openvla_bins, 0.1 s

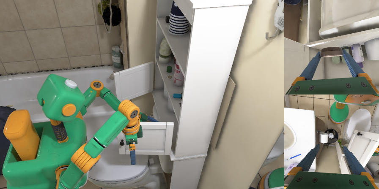R -39 222 895, 2 75 66, -14 -65 75, 80. L 94 194 1300, 86 44 27, 11 -66 74, 72. Camera 1819, -1 -76 -66

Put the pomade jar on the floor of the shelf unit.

128 128 128 128 128 128 255 133 129 128 128 128 128 199
